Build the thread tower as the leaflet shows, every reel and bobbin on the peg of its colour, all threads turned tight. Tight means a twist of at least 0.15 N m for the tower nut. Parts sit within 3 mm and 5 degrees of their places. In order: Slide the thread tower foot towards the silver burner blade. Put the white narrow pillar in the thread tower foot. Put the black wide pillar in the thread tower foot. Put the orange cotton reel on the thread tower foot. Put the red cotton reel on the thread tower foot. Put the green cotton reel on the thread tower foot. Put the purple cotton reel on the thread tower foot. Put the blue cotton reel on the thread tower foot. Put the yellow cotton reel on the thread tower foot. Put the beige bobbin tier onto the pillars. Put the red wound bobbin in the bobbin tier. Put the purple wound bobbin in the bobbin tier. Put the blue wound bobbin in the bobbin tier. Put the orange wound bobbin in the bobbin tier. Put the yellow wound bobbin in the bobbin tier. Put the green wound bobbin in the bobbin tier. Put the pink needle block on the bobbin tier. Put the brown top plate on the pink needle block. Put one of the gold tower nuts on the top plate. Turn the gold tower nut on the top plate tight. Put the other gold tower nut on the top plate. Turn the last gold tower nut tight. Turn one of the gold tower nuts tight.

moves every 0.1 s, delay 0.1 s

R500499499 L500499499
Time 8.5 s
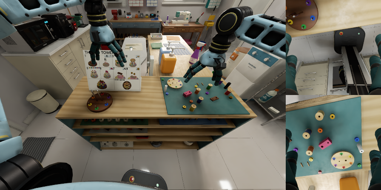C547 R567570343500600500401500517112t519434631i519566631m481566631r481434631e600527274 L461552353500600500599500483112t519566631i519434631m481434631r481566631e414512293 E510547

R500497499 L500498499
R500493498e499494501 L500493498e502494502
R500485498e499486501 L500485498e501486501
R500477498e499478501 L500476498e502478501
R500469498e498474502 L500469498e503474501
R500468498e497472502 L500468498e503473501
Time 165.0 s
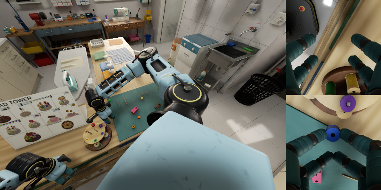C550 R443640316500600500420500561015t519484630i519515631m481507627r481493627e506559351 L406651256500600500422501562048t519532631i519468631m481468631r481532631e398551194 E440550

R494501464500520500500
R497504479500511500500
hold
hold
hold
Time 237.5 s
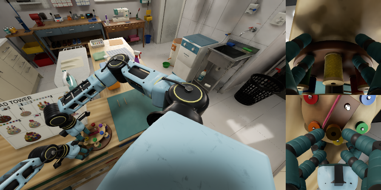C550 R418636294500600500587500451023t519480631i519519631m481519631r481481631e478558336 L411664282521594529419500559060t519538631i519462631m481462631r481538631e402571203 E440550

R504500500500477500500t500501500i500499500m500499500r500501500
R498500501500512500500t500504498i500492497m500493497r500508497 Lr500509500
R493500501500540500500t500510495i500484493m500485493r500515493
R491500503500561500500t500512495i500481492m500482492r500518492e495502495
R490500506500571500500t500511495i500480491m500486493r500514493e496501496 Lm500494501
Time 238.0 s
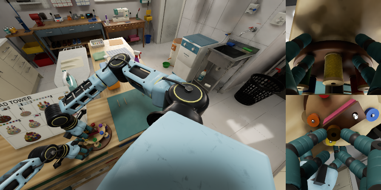C550 R418636294500600500596500473015t519485630i519517630m481511629r481489629e478559336 L411664282521594529419500559060t519538631i519462631m481462631r481538631e402571203 E440550

R491500508500575500500e497501497
R493500510500576500500t500512495i500479491m500490495r500510495e499502499 Lr500510500
R495500511500576500500
R498499512500577500500i500479491r500511495
R500499512500577500500
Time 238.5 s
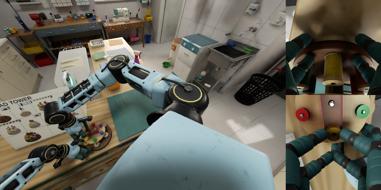C550 R415637297500600500526500403014t519486630i519516630m481506627r481494627e478560336 L411664282521594528419500559060t519538631i519462631m481462631r481539631e402571203 E440550

R503499512500577500500e507502506
R505500511500577500500e507500506
R507500510500577500500 Lr500508501
R509500508500577500500t500512496i500481492m500490496r500509496
R511500505500576500500 Lr500507501
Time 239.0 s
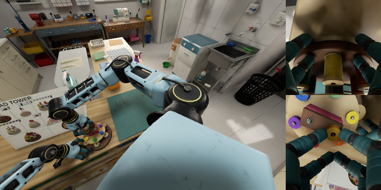C550 R417637302500600500427500432014t519485630i519515630m481506627r481495627e481561338 L411664282521594528419500559060t519538631i519462631m481462631r481539631e402571203 E440550

R511500503500574500500e508503506
R511500500500568500500i500483493m500492496r500508496e506500505 Lm500493501r500506500
R508500499500549500500t500511496i500485494m500493497r500507497e504501503
Ri500486494m500494497r500506497e501500501
Rt500510497i500487495m500495498r500505498 Lr500506500
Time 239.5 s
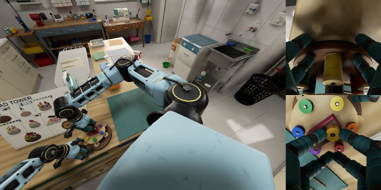C550 R421637303500600500403500523014t519484630i519515630m481506627r481494628e484562341 L411664282521594529419500559060t519538631i519462631m481462631r481539632e402571203 E440550

R500500500500503500500t500509497m500496498 Lm500494500
Ri500488495r500504498 Lr500506500
Rm500497498r500503498
Rt500508498i500489496m500497499
R498500501500488500500t500504499i500494498m500499499r500502499 Lr500505500
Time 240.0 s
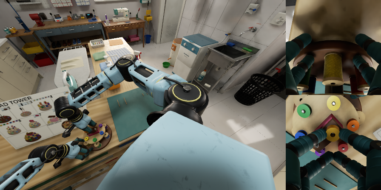C550 R421637303500600500405500532014t519484631i519515630m481507628r481494628e484562341 L411664282521594529419500559060t519538631i519462631m481462631r481539631e402571203 E440550

R494500501500468500500t500501500i500499500m500499500r500501500
R491500501500447500500t500498500i500502500m500502500r500498500
R489500500500433500500t500497499i500503499m500503500r500497500
R489500498500427500500t500498499i500503499r500497500e489498492
R489500495500424500500i500502500e488496491 Lr500505500
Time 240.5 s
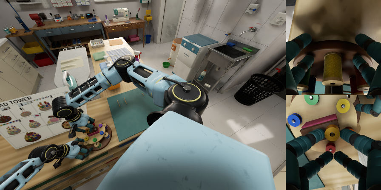C550 R418637303500600500403500475020t519481631i519517630m481509628r481492628e483562340 L411664282521594529419500559060t519538631i519462631m481462631r481539631e403571203 E440550

R491500492500423500500m500504501r500496501e490496492
R493500490500423501500t500500501m500506502r500493502e490497492 Lm500495501r500505500
R495500488500423501500m500507503r500492503e490498492
R498500487500424500500m500506502e492498493
R500500487500424500500i500501500m500505501r500496501e493499494 Lr500504501
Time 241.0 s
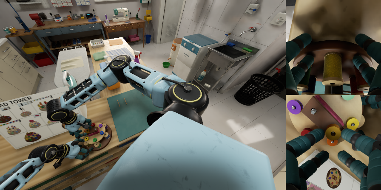C550 R415637300500600500477500403022t519480631i519519630m481515630r481484630e479560337 L411664282521594528419500559060t519538631i519462631m481462631r481539631e403571203 E440550

R503499488500424500500i500501501m500503501r500497501e495497496
R505499489500423500500
R508500490500423500500 Lm500495501
R510500492500424500500m500501500
R511501495500427500500e503497503 Lr500503500
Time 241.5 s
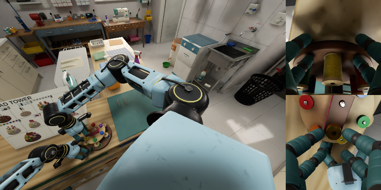C550 R417637295500600500575500434023t519481631i519520631m481519631r481481631e478559335 L411664282521594529419500559060t519538631i519462631m481462631r481539631e403571203 E440550

R510500497500441500500t500503499i500495499m500496499r500505499
R506500499500463500500t500512496i500482493m500482494r500518493
R501499500500494500500t500503499i500495498m500496499r500505498 Lm500496501
R495499501500527500500t500510496i500482493m500485494r500516493
R492499503500552500500t500517492i500471485m500480488r500521488
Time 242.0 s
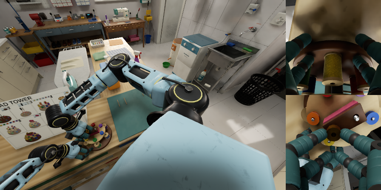C550 R419637294500600500599500486016t519484630i519517630m481510628r481491628e478558336 L411664282521594528419500559060t519538631i519462631m481462631r481539631e403571203 E440550

R490500505500567500500t500518492i500470484m500478488r500521488e496502496
R491500507500574500500m500482490r500517490e497501497
R492500509500576500500t500516494i500473487m500484492r500515492e499500499 Lr500502501
R494500511500576500500t500515494i500475488m500486493r500513493
R496500512500576500500t500514495i500476489m500487494r500512494
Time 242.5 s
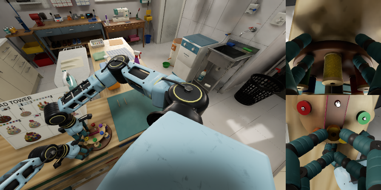C550 R416637296500600500546500411013t519486630i519515630m481506627r481495626e478559335 L411664282521594528419500559060t519538631i519462631m481462631r481539631e403571203 E440550

R499500512501577500500t500513495i500478490m500489494r500511495
R502500512501577500500t500512496i500479491m500490495r500509496e505502504
R504500512501577500500t500511496i500481492m500492496r500508496e507499506
R507500510500577500500t500510496i500483493m500493497r500507497 Lr500502500
R509500509500577500500i500484493m500494497r500506497
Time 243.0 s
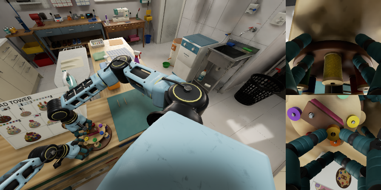C550 R416637301500600500443500418014t519485630i519515630m481506627r481495627e479560337 L411664282521594529419500559060t519538631i519462631m481462631r481539631e402571203 E440550

R511500507500577500500t500509497i500485494m500495498r500505498 Lr500501500
R511500504500575500500i500486495m500496498r500504498e509501507
R511500501500573500500
R507500499500548500500t500505499i500493498m500498499r500502499 Lm500497500
R501500500500505500500t500501500i500501500m500499500r500501500
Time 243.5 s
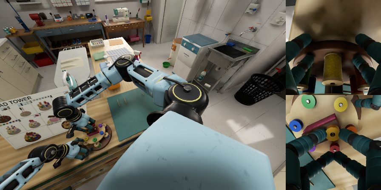C550 R420637303500600500400500509014t519484631i519515631m481507628r481494627e483561340 L411664282521594528419500559060t519538631i519462631m481462631r481539631e402571203 E440550

R494500500500464500500t500498500i500502500m500502500r500498500
R490501499500438500500t500497500i500503500m500503500r500497500
R489501497500428500500e491497493 Lm500497501r500500501
R489500495500425500500e490496492
R491499492500424501500t500500499m500502500r500498500e488496491
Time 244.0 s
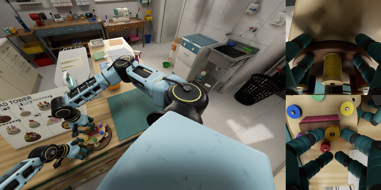C550 R418637303500600500411500455021t519481631i519518631m481510628r481492628e482561339 L411664282521594529419500559060t519538631i519462631m481461631r481538631e403571203 E440550

R493499490500423501500t500501500i500501500m500506502r500493502e490497492
R495500488500423500500m500507502r500492503e491499492 Lm500498501
R498500488500423500500t500500501m500506502r500493502e492499493
R500500488500424500500i500501500m500504501r500495502e493498494 Lm500498501
R503500488500424500500t500499500m500503501r500496501e497499497
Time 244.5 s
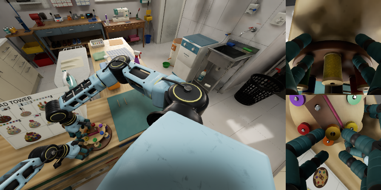C550 R415637298500600500498500400022t519481631i519519631m481516630r481484630e478560336 L411664282521594529419500559060t519538631i519462631m481461631r481538631e403571203 E440550

R505500489500423500500e499498499
R508500490500423500500m500502501e498497499 Lm500499501
R509500492500424500500e502496502
R511500494500427500500e503497503
R510500497500441500500t500505500i500495500m500496500r500504500e503498503
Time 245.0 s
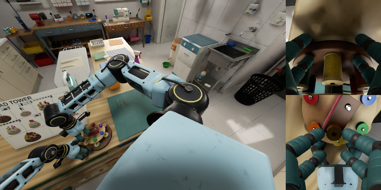C550 R418637294500600500587500451023t519480631i519519631m481519631r481481631e478559336 L411664282521594529419500559060t519538631i519462631m481461631r481538631e403571203 E440550

R506500499500463500500
R501500500500495500500t500502500i500498500m500498500r500502500
R495500501500527500500t500505498i500491497m500491497r500507498
R492500503500552500500t500510495i500482492m500483492r500516493 Lm500499501r500499500
R490500505500567500500t500513494i500478490m500480491r500519491e496502496
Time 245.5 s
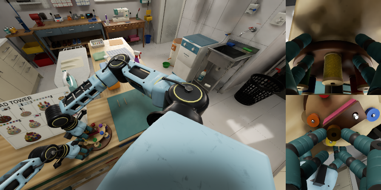C550 R418637294500600500596500473016t519485631i519517631m481513630r481487630e478559336 L411664282521594529419500559060t519538631i519462631m481462631r481539631e403571203 E440550

R491500507500573500500t500510496i500480491m500487494r500513494e497501497
R492499509500576500500t500511496e499500499
R494499511500576500500m500492497r500508497e502503501
R497499512500577500500t500510496i500481492e504503503
R499499512500577500500t500510497m500493497e505502504
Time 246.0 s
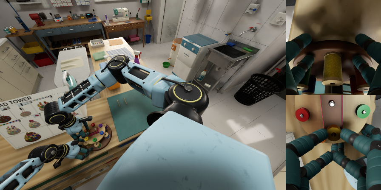C550 R415637297500600500526500403014t519486630i519516631m481505627r481493627e478560335 L411664282521594528419500559060t519538631i519462631m481461631r481538631e403571203 E440550

R502499512500577500500t500509497i500483493m500494497r500507497e506502505 Lm500500501
R504499511501577500500i500484494m500495498r500506498e506502505
R507500510501576500500t500508497i500486494m500496498r500504498e507501506
R509500508500576500500i500487496m500498499r500503499
R510500506500577500500t500507498i500489496r500502499 Lr500498500
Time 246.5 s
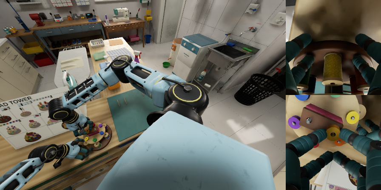C550 R417637302500600500427500432014t519485631i519515631m481506628r481493628e480561337 L411664282521594528419500559060t519538631i519462631m481462631r481539631e402571203 E440550

R511500504500576500500m500499499
R512500501500574500500i500490497m500499500r500501500e508502506
R510500499500559500500t500507498i500491497
R506500499500537500500m500499500
Rt500506498i500492497m500500499r500500499
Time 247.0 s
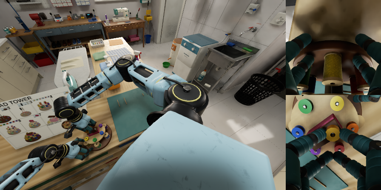C550 R421637303500600500403500524015t519484631i519515631m481507628r481492628e484562340 L411664282521594528419500559060t519538631i519462631m481462631r481539631e402571203 E440550

Ri500493497m500501500r500499500
Rt500505498
Lm500501500r500497501
R499500500500497500500t500505499i500494498m500499500r500501500
R497500500500480500500t500502500i500498500m500499500
R493500501500459500500t500499500i500501500m500501500r500499500
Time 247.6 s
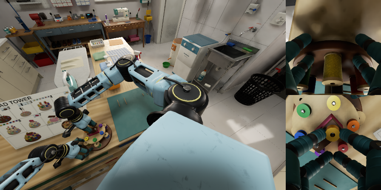C550 R421637303500600500405500531015t519484631i519515631m481507628r481492628e484562341 L411664282521594528419500559060t519538631i519462631m481462631r481539631e402571203 E440550

R490500500500441500500t500497500i500503500m500504500r500496500
R489500499500432500500t500497500i500503500e492497494
R490500497500429500500e489496492
R490500494500428500500e490496492 Lm500501501
R492500492500427500500i500501500m500505501r500496501e490497492 Lr500497500
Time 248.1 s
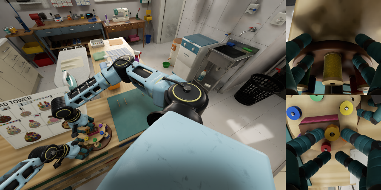C550 R418637303500600500409500458022t519480631i519518631m481510628r481488628e482561339 L411664282520594529419500559060t519538631i519462631m481461631r481538631e403571203 E440550

R493500490500427501500m500506502r500494502e490498492
R496500489500427501500m500507502r500494502 Lm500502501
R498499488500427500500m500505502r500495502
R501499488500427500500
R503500488500427500500m500502501e495497496
